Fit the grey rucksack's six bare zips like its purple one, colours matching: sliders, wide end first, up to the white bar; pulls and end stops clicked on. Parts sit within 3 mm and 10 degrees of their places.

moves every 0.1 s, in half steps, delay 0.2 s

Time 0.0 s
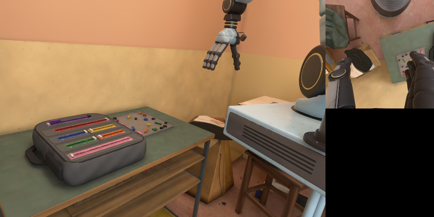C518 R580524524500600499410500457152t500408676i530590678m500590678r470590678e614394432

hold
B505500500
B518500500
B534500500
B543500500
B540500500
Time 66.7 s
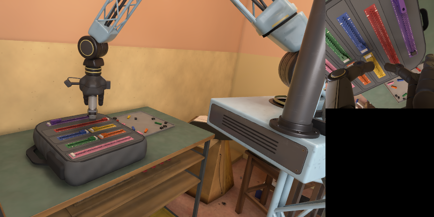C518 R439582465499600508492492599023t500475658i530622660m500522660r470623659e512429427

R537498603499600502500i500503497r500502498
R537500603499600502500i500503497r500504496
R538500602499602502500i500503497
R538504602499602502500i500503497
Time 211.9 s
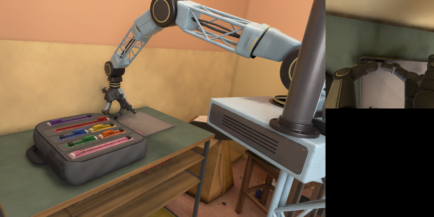C518 R444612540503600504564495577006t500483659i530625657m500513662r470623658e505473469

Ri500493506m500497498r500497503
hold
Ri500495504r500501499
R502498501
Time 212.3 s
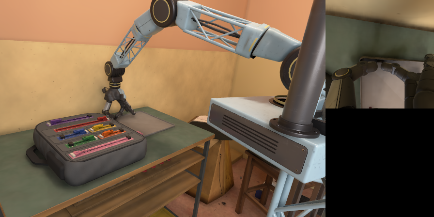C518 R444613540503600504564495577006t500483658i530619662m500512661r470616664e505473469

R504486498t500501499r500499501
R509476494r500497502
R526482485
R540500477t500502499m500497498r500499500
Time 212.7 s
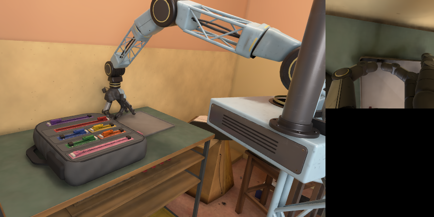C518 R445611539503600504564495577006t500483658i530614666m500512660r470617664e506471468

R530514483r500498501
R513518492m500497499
R503514500t500501500m500499500r500499501
R500506500t500499500m500501500r500501500
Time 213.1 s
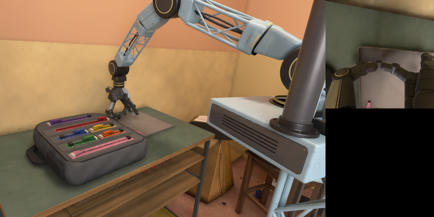C518 R450611536502600504564495577006t500482658i530614666m500512660r470614665e507466467

hold
Rt500498500m500502500
Rt500497500i500505496m500505500r500504497
Rt500498500i500508494r500507494
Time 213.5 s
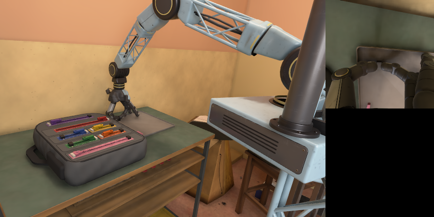C518 R451613536503600504564495577008t500482658i530614666m500513660r470615666e507467467

Rt500499500i500508493
Ri500506495r500505496
Ri500504496r500505496
hold
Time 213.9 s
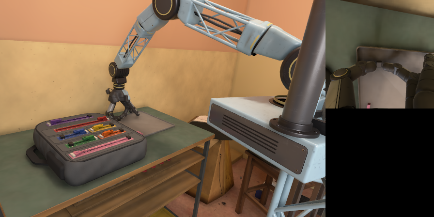C518 R451613536503600504564495577014t500480658i530621660m500517660r470618663e507467467

Rr500504496
Ri500501499r500503497
R500496500
R503480500
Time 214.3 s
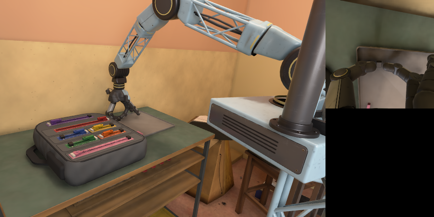C518 R451613536503600504564495577015t500480658i530624657m500518660r470622659e507467467

R503462500500496500500t500499500m500502500
R501452498501476498500t500497500m500503500
R502458497502454497500
R502474497504432498500
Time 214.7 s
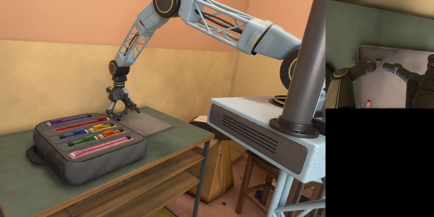C518 R451609536503600504563495578015t500480658i530624657m500518660r470625657e508464467

R502490497504418498500
R503498500504414498500
R501500498506414499500
R504500498506412499500
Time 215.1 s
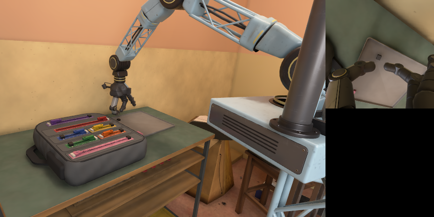C518 R451603536501600508515492599020t500477658i530624657m500520660r470625657e513457469

R502500497504412501500
R500500500504414501500
R500500503505420504500
R498510503503440502500
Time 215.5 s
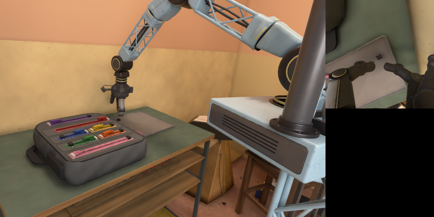C518 R451603535496599510461489591020t500477658i530624657m500520660r470625657e519454473

R498516506500462503500
R498516503499482502500
hold
hold
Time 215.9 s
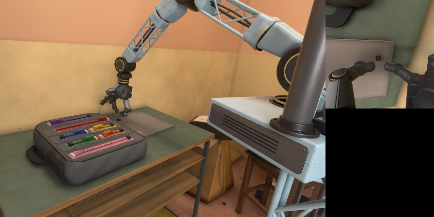C518 R450605536490599509424486563020t500477658i530624657m500520660r470625657e526456482

hold
hold
hold
hold
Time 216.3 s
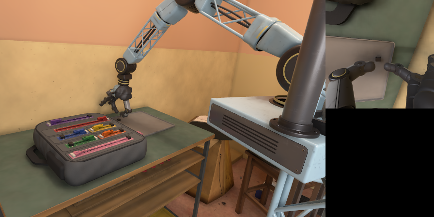C518 R450605536489599509424486563020t500477658i530624657m500520660r470625657e526456482

R498518499
R498536499
R498542499500498500500
R500534500
R500518500
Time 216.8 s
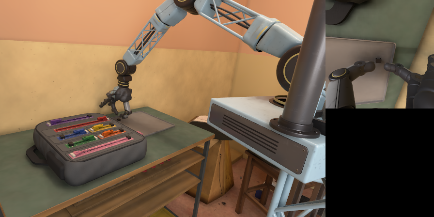C518 R450610536489599508424486563020t500477658i530624657m500520660r470625657e524460483

hold
hold
Rt500505500m500496500
Rt500506500m500495500
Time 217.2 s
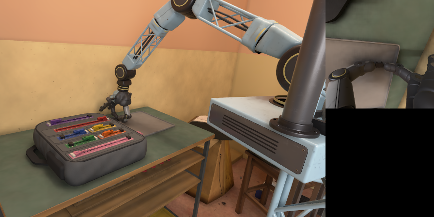C518 R450613536489599508423486563020t500477658i530624657m500520660r470625657e524461483

Rt500506500m500495500
Rt500504500m500494500
Rt500501499i500499501m500495497r500499501
Ri500497503r500497503
